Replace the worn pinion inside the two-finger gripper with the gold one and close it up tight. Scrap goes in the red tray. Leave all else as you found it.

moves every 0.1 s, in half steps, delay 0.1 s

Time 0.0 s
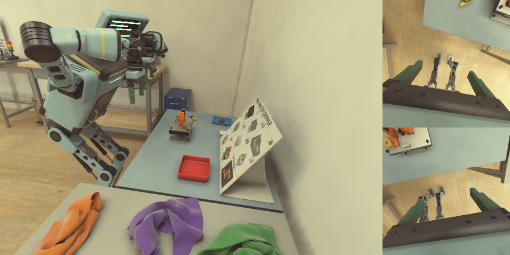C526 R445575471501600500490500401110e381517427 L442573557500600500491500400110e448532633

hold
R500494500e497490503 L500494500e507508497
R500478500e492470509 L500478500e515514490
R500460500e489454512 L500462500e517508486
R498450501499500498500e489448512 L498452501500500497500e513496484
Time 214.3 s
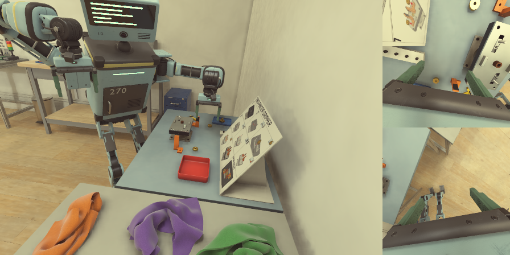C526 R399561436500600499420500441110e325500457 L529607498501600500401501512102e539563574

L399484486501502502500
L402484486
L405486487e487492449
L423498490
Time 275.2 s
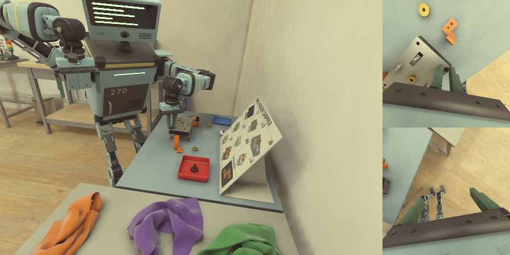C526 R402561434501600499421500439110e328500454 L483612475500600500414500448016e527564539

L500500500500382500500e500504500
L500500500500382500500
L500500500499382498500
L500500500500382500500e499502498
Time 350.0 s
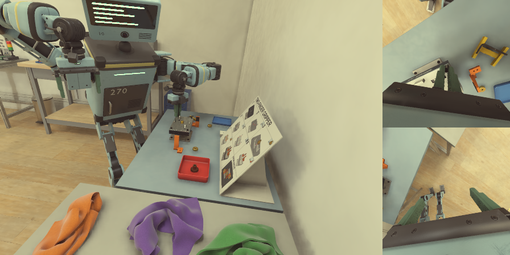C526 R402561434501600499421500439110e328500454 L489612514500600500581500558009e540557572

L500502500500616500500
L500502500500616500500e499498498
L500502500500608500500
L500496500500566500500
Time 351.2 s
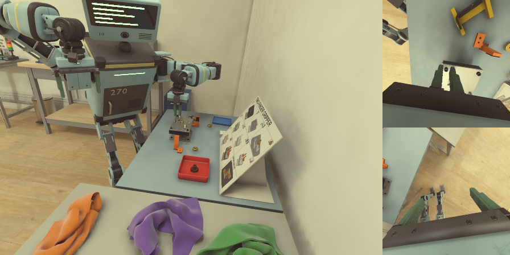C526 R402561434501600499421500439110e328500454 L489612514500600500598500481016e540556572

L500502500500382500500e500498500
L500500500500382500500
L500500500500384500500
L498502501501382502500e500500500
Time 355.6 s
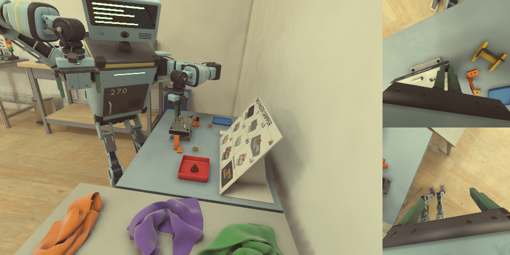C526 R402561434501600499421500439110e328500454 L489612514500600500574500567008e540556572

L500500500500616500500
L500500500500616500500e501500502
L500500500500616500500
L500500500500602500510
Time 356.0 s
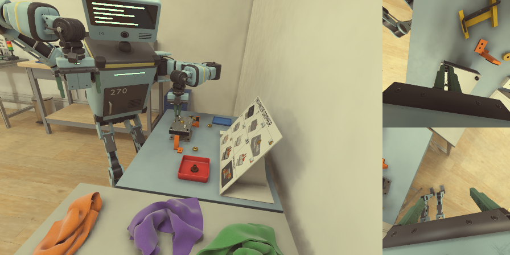C526 R402561434501600499421500439110e328500454 L489612514500600500599500486008e540556572

L500500500500520500508
L500500500500432500500e501494502
L500500500500390500500
L500500500500382500500
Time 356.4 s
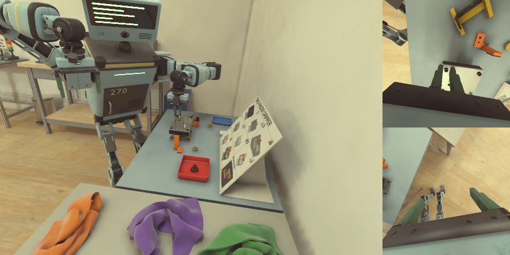C526 R402561434500600499421500439110e328500454 L489612514500600500600500490016e540556572

L500500500500382500500
L500500500500382500500e500496500
L500500500500382500500
L500498500500382500500
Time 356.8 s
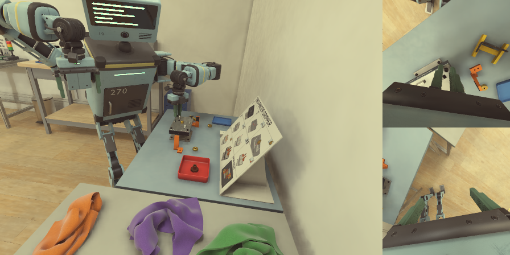C526 R402561434501600499421500439110e328500454 L489612514500600500570500571016e540556572

L500500500500382500500e500498500
L500500500500382500500
L500500500500384500500
L500500500500384500500e500498500
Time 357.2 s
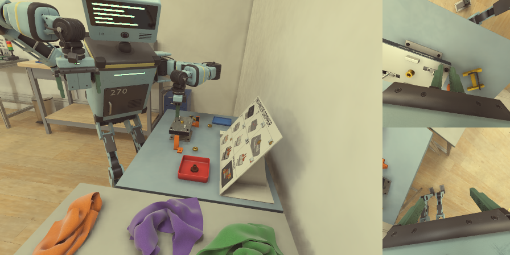C526 R402561434501600499421500439110e328500454 L489612514500600500489500599016e540556572

L500500500500384500500
L500500500500382500500
L500500500500382500500e500498500
L500500500500382500500
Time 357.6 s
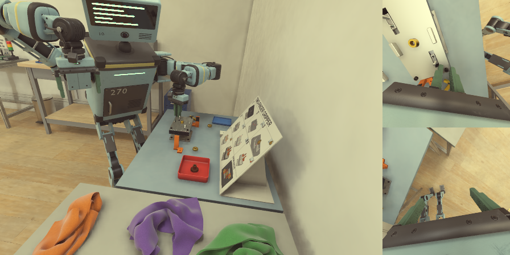C526 R402561434501600499421500439110e328500454 L489612514500600500416500554016e540556572

L500500500500384500500
L500500500500382500500e501500502
L500500500500380500500
L500500500500382500500
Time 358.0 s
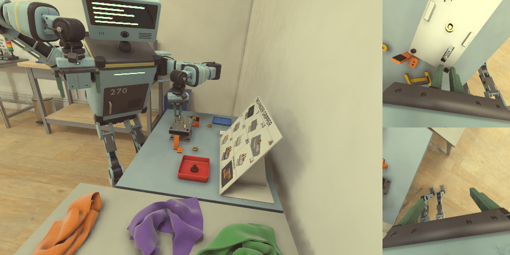C526 R402561434501600499421500439110e328499454 L489612514500600500405500469016e540556572

L500500500498382501500e500498500
L500500500498382501500
L500498500500382500500
L500498500500382500500e499496498
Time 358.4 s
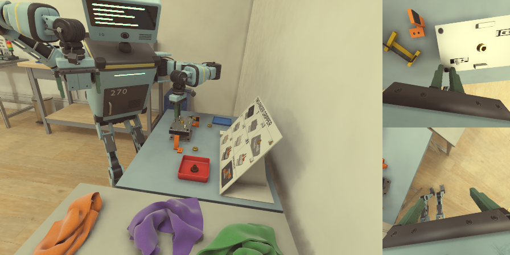C526 R402561434500600499421500439110e328500454 L489612514500600500463500407016e540556572

L500502500500382500500
L500500500500390500500
L500500500500432500500
L500500500500476500500
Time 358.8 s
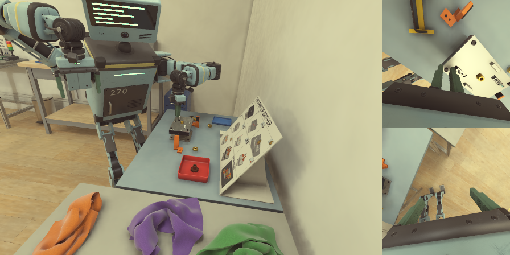C526 R402561434501600499421500439110e328500454 L489612514500600500543500410016e540556572

hold
hold
L500500500500550500484e500494500
L500500500500598500500
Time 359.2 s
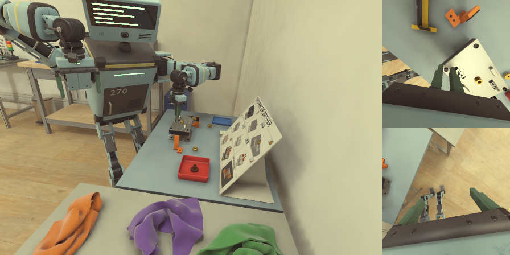C526 R402561434501600499421500439110e328500454 L489612514500600500547500412016e540556572

L500500500500616500500
L500500500500618500500e501498504
L500500500500618500500
L500500500500618500500
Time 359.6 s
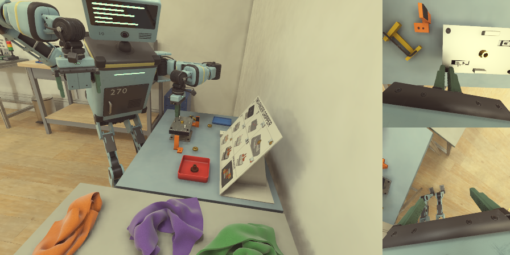C526 R402560434501600499421500439110e328500454 L489612514500600500459500409008e540556572

L500500500500618500500
L500500500500618500500e501496502
L500500500500616500500
L500500500502618499500
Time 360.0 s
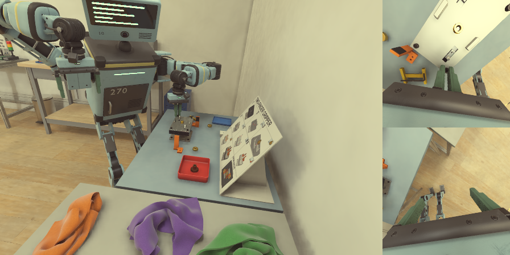C526 R402561434500600499421500439110e328499454 L489612514500600500403500475008e540556572

L500500500502618499500e500498497
L500500500500616500500
L500500500500618500500
L500500500500618500500e500498500
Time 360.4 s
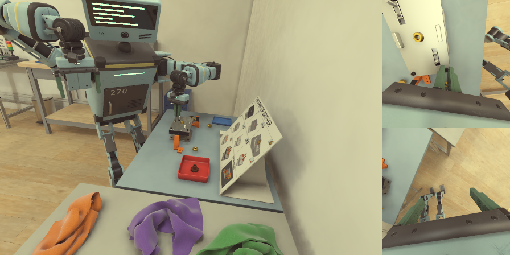C526 R402561434501600499421500439110e328500454 L489612514500600500419500558008e540556572

L500500500500618500500
L500500500500618500500
L500500500500618500500e500498500
L500500500500618500500
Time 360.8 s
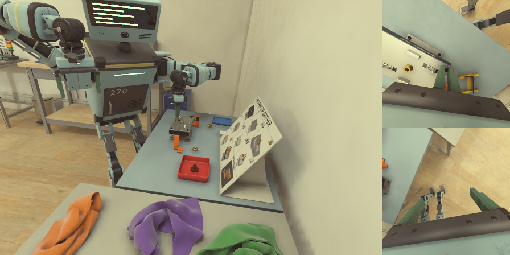C526 R402561434501600499421500439110e328500454 L488612514500600500494500600008e540557572

L502500499500618500500
L502500499499618498500e500498500
L502500499499616498500
L502500499500618500500
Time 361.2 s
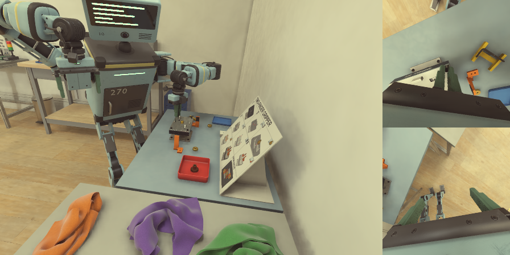C526 R402561434501600499421500439110e328500454 L489612514500600500574500568008e540556572

L502500499500618500500e499498498
L502500499500616500500
L502500499500618500500
L500500500500602500510
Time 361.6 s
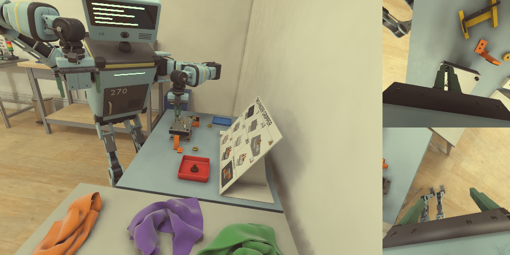C526 R402561434501600499421500439110e328500454 L489612514500600501599500486008e540556572

L500500500499520498508e500496500
L500500500500430500500
L500500500498390501500
L500500500500384500500e500498500
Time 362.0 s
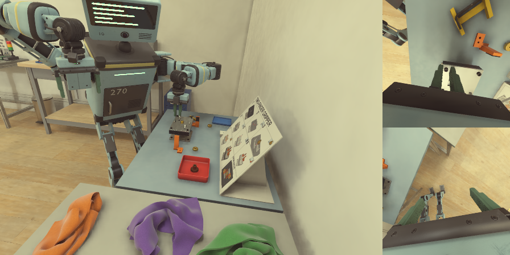C526 R402561434501600499421500439110e328500454 L489612514500600500600500491016e540556572

L500500500500384500500
L499500498500382500500
L500500500500382500500e500498500
L500500500500382500500
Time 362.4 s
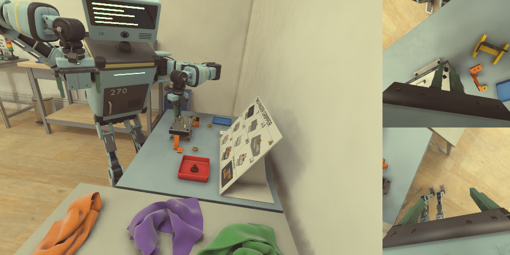C526 R402561434501600499421500439110e328500454 L489612514500600500570500571016e540557572

L500500500500382500500
L500500500500382500500e501498502
L500498500500382500500
L500498500500382500500
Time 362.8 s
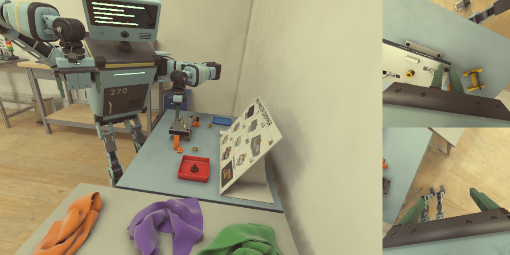C526 R402561434501600499421500439110e328500454 L489612514500600500500500600016e540556572

L500500500500382500500e501498502
L500502500500384500500
L500500500500382500500
L500500500500382500500e501498502
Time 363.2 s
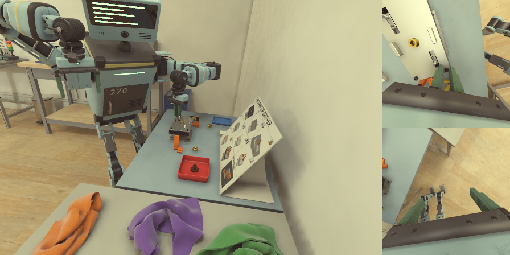C526 R402561434501600499421500439110e328499454 L489612514500600500416500554016e540556572

L500500500500384500500
L500500500500382500500
L500500500500382500500e501498502
L500500500500384500500
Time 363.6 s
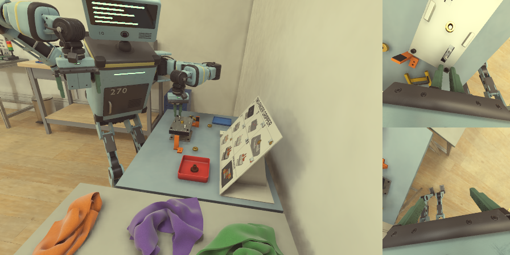C526 R402561434501600499421500439110e328499454 L489612514500600500402500480016e540556572

L500500500500382500500
L500500500498382501500e501498504
L500500500498382501500
L500498500500382500500
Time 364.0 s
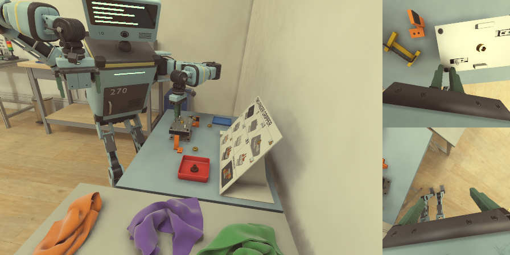C526 R402561434500600499421500439110e328499454 L489612514500600500463500407016e540556572

L500500500500382500500e499498496
L500500500500398500484
L498500501500482500500
L500498500500570500500
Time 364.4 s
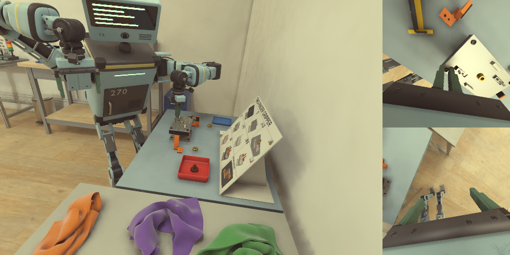C526 R402561434501600499421500439110e328500454 L489612514500600500537500407009e540556572

L500498500500610500500e499496498
L500498500500618500500
L500498500500618500500
L500498500500618500500e499498498
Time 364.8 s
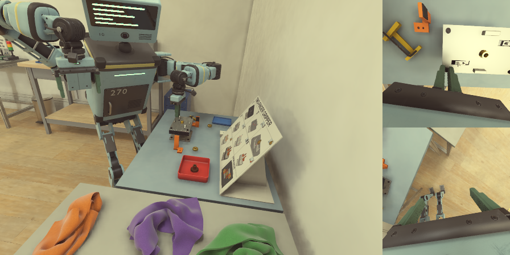C526 R402561434501600499421500439110e328500454 L489612514500600500469500405009e540556572

L500498500500616500500
L500498500500618500500
L500498500500618500500e499498498
L500498500500618500500
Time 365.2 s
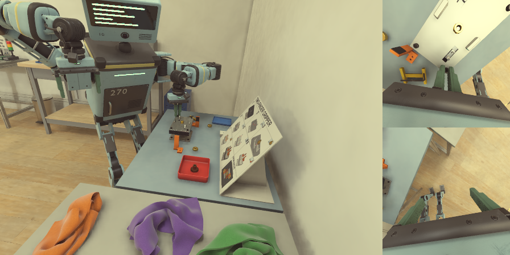C526 R402561434501600499421500439110e328500454 L489612514500600500403500475009e540557572

L500498500500618500500
L500498500500618500500e500496503
L500498500500616500500
L500498500500618500500
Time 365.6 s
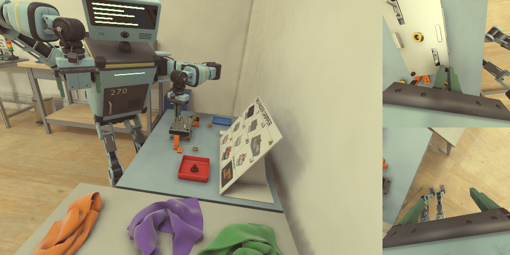C526 R402560434501600499421500439110e328500454 L489612514500600500419500559009e540556572

L500498500500618500500
L500498500500618500500e499496496
L500498500500616500500
L500498500499618498500
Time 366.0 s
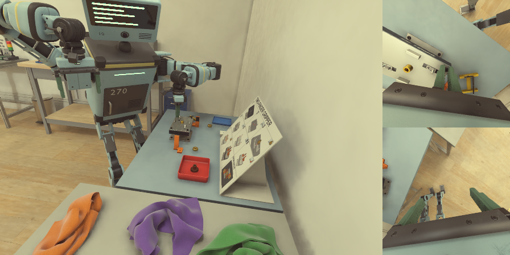C526 R402561434500600500421500439110e328500454 L489612514500600500494500600009e540556572

L500498500499618498500e499496498
L500498500500618500500
L500498500500618500500
L500498500500618500500e500496503
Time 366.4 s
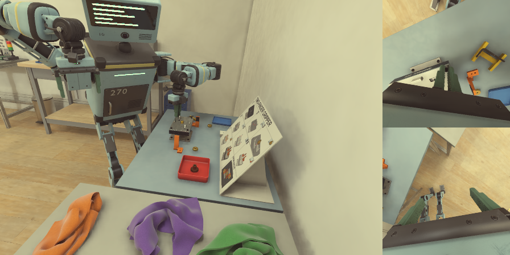C526 R402561434501600499421500439110e328500454 L489612514500600500574500567009e540556572

L500498500500616500500
L500498500500618500500
L500498500500618500500e501498502
L500498500500608500500
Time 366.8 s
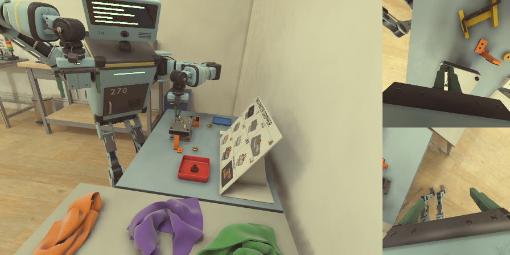C526 R402561434500600499421500439110e328499454 L489612514500600500599500485009e540557572

L500498500500568500500
L500498500500524500500
hold
hold
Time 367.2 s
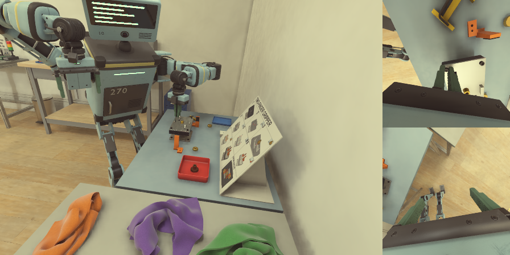C526 R402561434501600499421500439110e328499454 L489612514500600500585500447009e540556572

hold
hold
L500496500
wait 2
L500496500500452500510
L500496500500402500507e501496502
L500498500500384500500
L500500500500382500500
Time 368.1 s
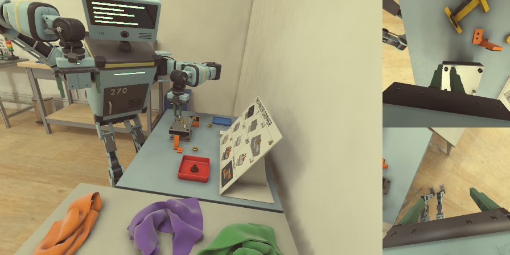C526 R402561434501600499421500439110e328499454 L489612514500600500595500469018e540556572

L500500500500382500500e500498500
L500500500500382500500
L500500500500382500500
L500500500500384500500e499498496
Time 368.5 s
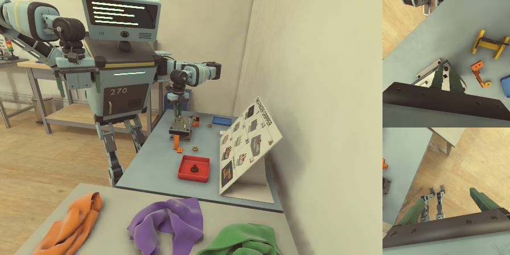C526 R402561434501600499421500439110e328499454 L489612514500600500577500564016e540556572

L500500500500384500500
L498500501500382500500
L500498500500382500500e499496498
L500500500500382500500
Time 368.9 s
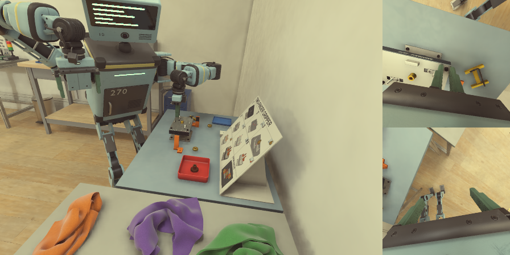C526 R402561434500600499421500439110e328500454 L489612514500600500512500599016e540556572

L500500500500382500500
L500500500500382500500e500498500
L500500500500382500500
L500500500500384500500
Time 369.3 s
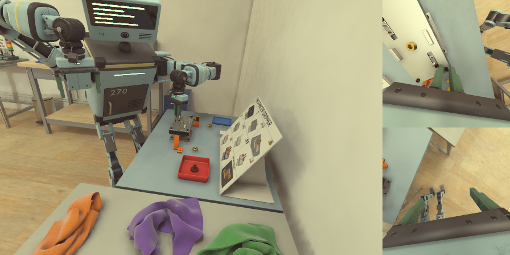C526 R402561434501600499421500439110e328500454 L489612514500600500422500563016e540556572

L500502500498384501500e501498504
L500500500498382501500
L500500500500382500500
L500500500500382500500
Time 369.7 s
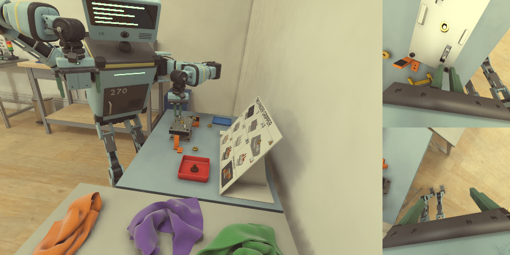C526 R402561434501600499421500439110e328500454 L489612514500600500400500491016e540556572

L500500500500382500500e501496502
L500500500500382500500
L500500500500382500500
L500500500498382501500e501498504
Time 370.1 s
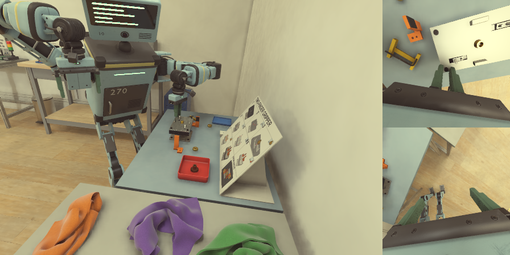C526 R402561434501600499421500439110e328500454 L489612514500600500453500412016e540556572

L500500500498382501500
L500500500500400500484
L500500500500482500500
L500500500500568500500e500496500
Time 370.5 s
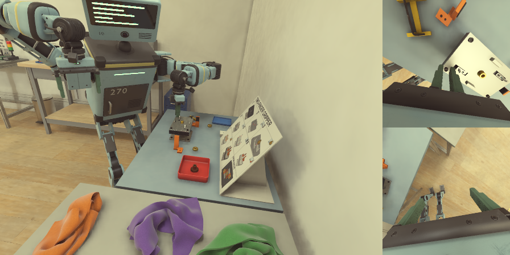C526 R402561434501600499421500439110e328499454 L489612514500600500535500406012e540556572

L500500500500610500500
L500500500500618500500
L500500500500618500500e500498500
L500500500500618500500
